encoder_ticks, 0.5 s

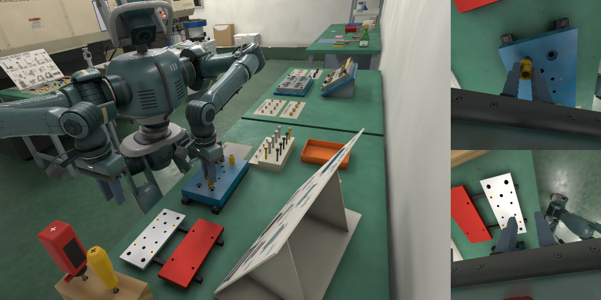R joints 120 68 -113 114 -78 90 -70, 400 -319 163, 0 0 -100, -92 -39 0, 29. L joints 104 1 -107 81 -74 76 -19, 443 -62 100, 0 0 -100, -100 9 0, 19. Torso joints 354. Base. Camera 963 -400 565, -67 53 -52, 65 75 -9
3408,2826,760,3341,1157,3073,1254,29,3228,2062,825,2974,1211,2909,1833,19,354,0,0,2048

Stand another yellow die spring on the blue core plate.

3408,2826,761,3341,1157,3073,1254,29,3215,2062,816,2978,1199,2895,1837,13,354,0,0,2048
